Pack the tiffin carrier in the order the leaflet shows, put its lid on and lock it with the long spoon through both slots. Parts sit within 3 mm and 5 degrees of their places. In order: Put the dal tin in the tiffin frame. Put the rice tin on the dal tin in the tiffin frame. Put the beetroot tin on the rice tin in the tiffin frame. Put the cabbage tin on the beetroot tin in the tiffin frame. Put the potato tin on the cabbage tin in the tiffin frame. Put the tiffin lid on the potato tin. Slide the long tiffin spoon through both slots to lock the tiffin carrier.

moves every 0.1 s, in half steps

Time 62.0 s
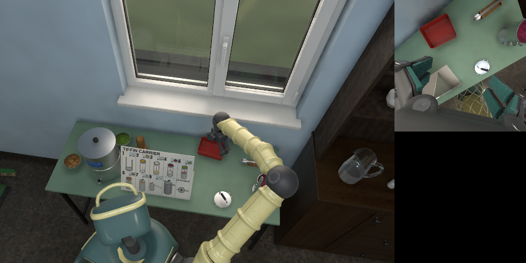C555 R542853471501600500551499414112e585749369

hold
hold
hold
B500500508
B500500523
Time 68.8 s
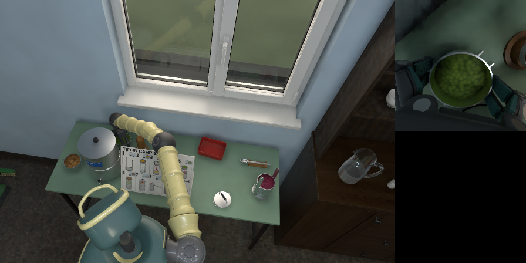C555 R395929527500600500552500415104e471818451

R500500500500500500460
R500500500500500500490
R500498500500500500490
R500488500501500501490
R500474500
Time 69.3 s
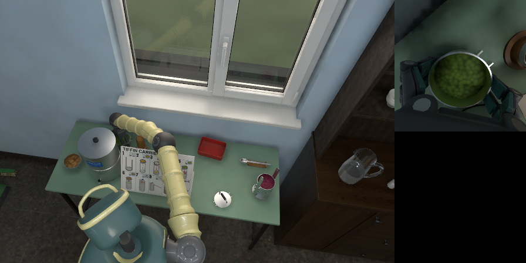C555 R395928527500600500552500415102e472817451

R501450499
R501432496
R500418492500502500500
R501416482499504499500e515430490
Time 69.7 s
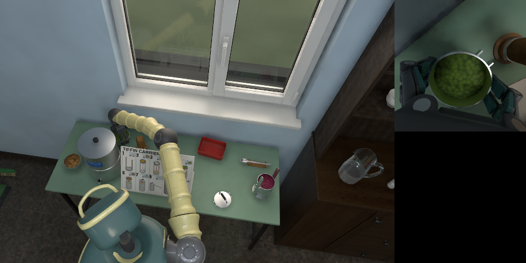C555 R395915526499600501551501414102e475807451

R516406468499500499500e529412489
R534396458499494499500e552396486
R552394453499490501500
R562402451497486500500
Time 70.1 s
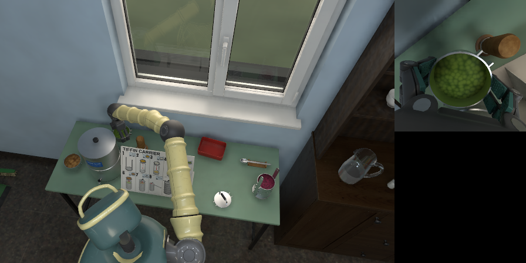C555 R399897519500600501553501415102e485786448

R574416451497482500500
R583426452499480499500
R596442453499478499500
R608456456497478500500
